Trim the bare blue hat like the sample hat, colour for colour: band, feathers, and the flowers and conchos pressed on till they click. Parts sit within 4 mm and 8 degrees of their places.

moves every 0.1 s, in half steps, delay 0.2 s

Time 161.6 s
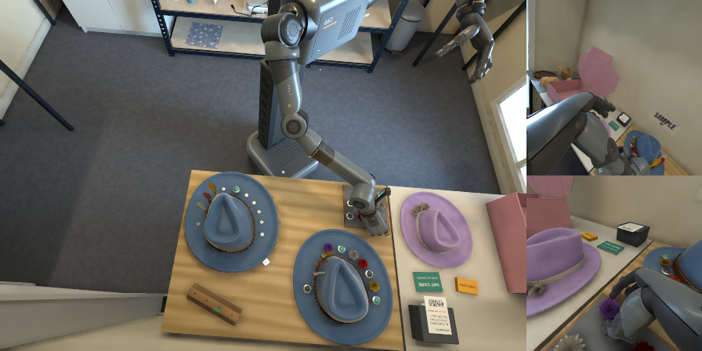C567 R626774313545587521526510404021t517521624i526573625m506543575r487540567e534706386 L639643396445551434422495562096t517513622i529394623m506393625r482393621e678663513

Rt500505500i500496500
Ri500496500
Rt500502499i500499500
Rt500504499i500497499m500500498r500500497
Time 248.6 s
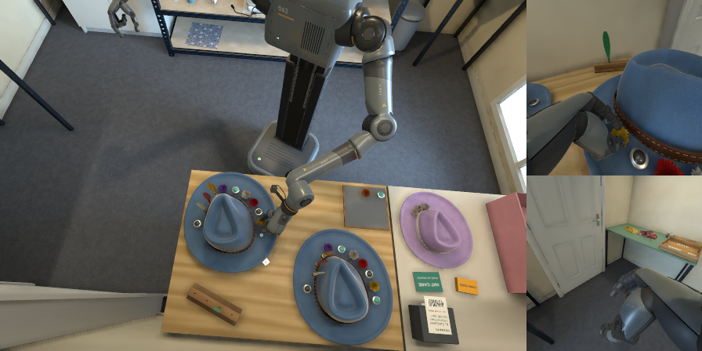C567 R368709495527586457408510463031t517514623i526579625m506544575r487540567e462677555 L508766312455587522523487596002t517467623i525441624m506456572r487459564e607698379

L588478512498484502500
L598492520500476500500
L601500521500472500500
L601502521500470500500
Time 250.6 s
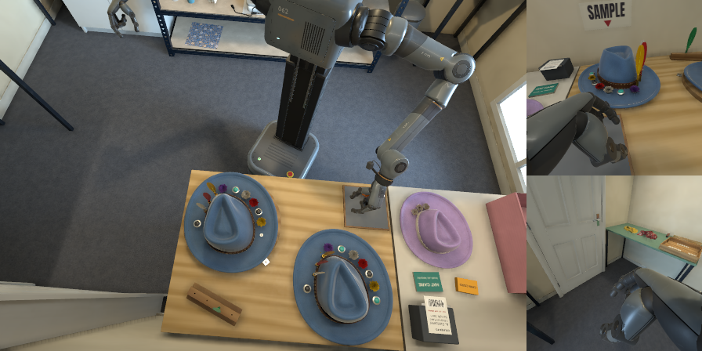C567 R368709495526586457408510463031t517514623i526579625m506544575r487540567e462677555 L604763332450587504490490599022t517480624i526427625m506456575r487459567e661667420

L583508523500508500500
L584508521500506502500
L584508521500506500500
L580506521502506500500
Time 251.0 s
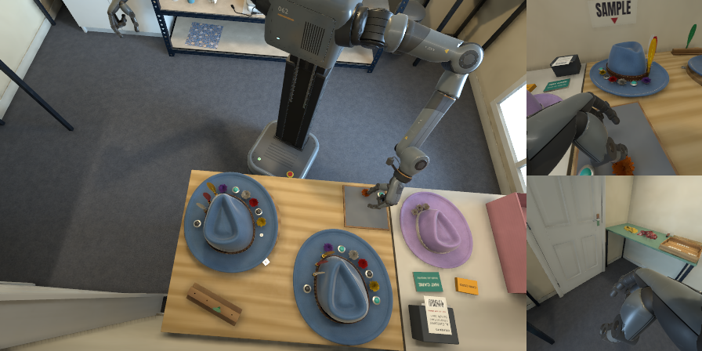C567 R368709495526586457408510463031t517514623i526579625m506544575r487540567e462677555 L622764337450587506495490599022t517480624i526427625m506456575r487459567e663661423

L576506522502506500500e501492506
L561506517500506500500
L543504511
L521502504500502500500
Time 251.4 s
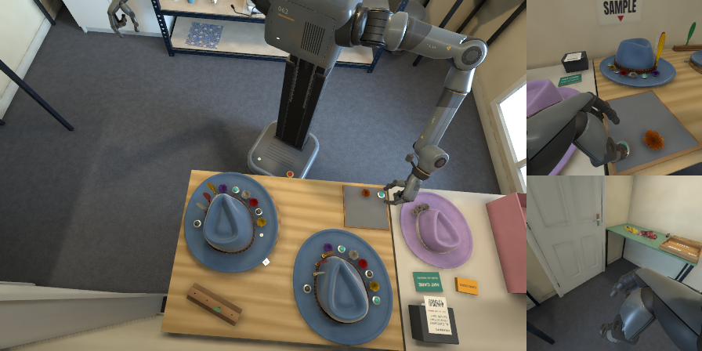C567 R368709495527586457408510463031t517514623i526579625m506544575r487540567e462677554 L640765342451587509499490599022t517480624i526427625m506456575r487459567e663659424

hold
hold
hold
L480506502
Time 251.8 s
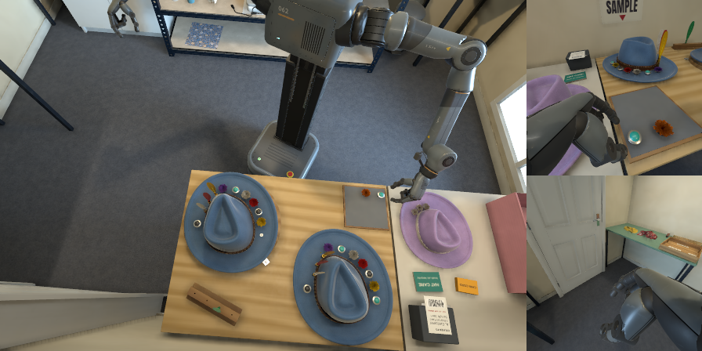C567 R368709495526586457408510463031t517514623i526579625m506544575r487540567e462677554 L644766343451586509501490600022t517480624i526427625m506456575r487459567e663660424

L462514504
L464522504
L476524503
L486526501
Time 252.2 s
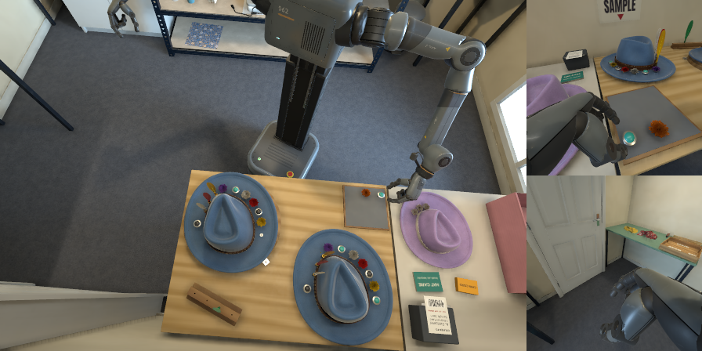C567 R368709495526586457408510463031t517514623i526579625m506544575r487540567e462677555 L640767343451586509501490599022t517480624i526427625m506456575r487459567e663661425

L492524500
L496514501
hold
hold
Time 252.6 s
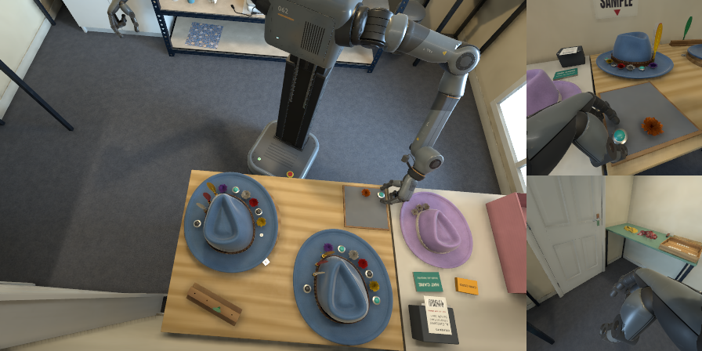C567 R368709495526586457408510463031t517514623i526579625m506544575r487540567e462677555 L636773343451587509501490599022t517480624i526427625m506456575r487459567e662666425

Lt500496500i500503500
Lt500493500i500505500
hold
Lt500494500i500505500
Lt500500499i500503500
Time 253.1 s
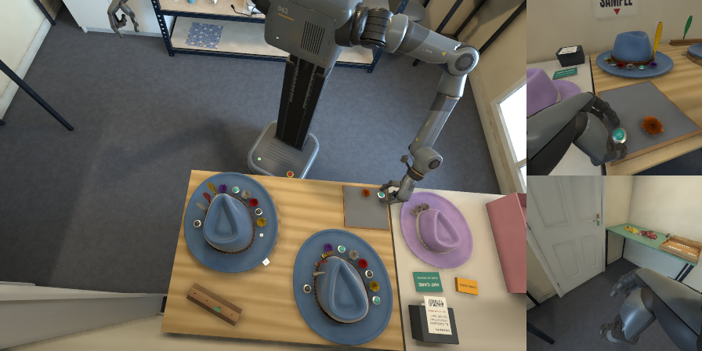C567 R368709495526586457408510463031t517514623i526579625m506544575r487540567e462677555 L636773344451587509501490599018t517478624i526430625m506456575r487459567e663666425

Lt500497499i500504499m500500499r500500499
Lt501496499i500504499m500500497r500500497
Lt501494499i500504499
Lm500500497r500500497
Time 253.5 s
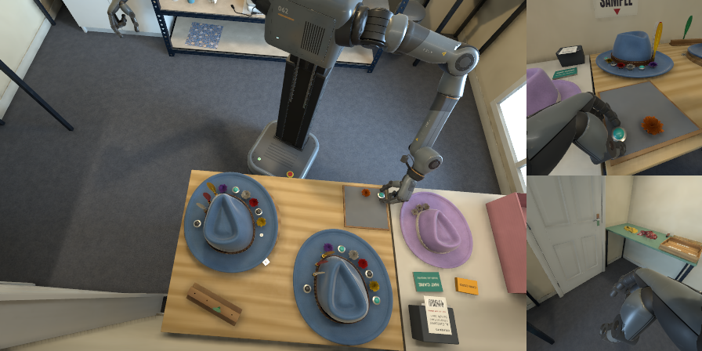C567 R368709495526586457408510463031t517514623i526579625m506544575r487540567e462677555 L636773344451587509501490599014t517475623i525433625m506456574r487459566e663666425

Li500504499m500500497r500500497
Lm500500497
L500496500r500499498
L500478500
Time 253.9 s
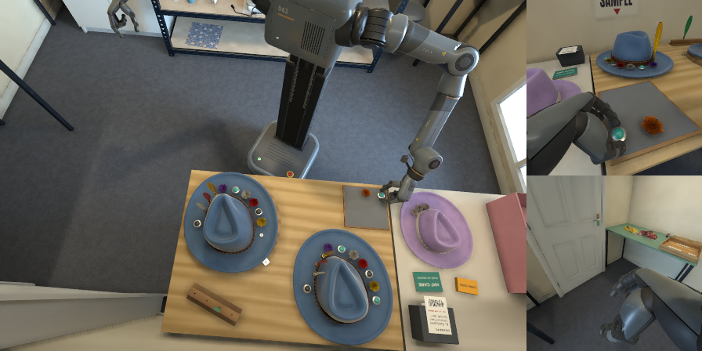C567 R368709495526586457408510463031t517514623i526579625m506544575r487540567e462677555 L636773344451587509501490599014t517474623i525433625m506456570r487459562e663666425

L498456498
L482448494
L463454488500504500500
L435470475500506500500
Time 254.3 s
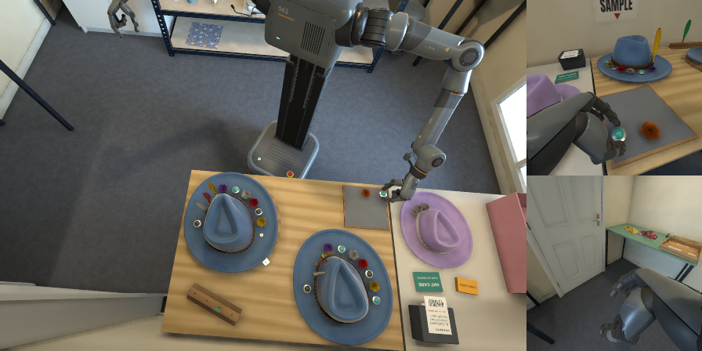C567 R368709495526586457408510463031t517514623i526579625m506544575r487540567e462677554 L634765343451587509501490599014t517474623i525433625m506456569r487458561e663659425

L413486466500508500500
L403494460500510500500
L403496460500510500500
L401494460500510500500
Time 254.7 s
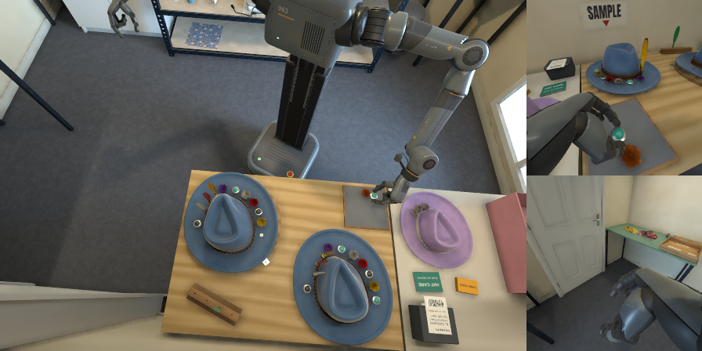C567 R368709495526586457408510463031t517514623i526579625m506544575r487540567e462677555 L617761336452587512507490599014t517474623i525433625m506456569r487458561e661658417

L402494462500510500500
L406494463498510500500
L408494463498508500500
L410496464500508500500
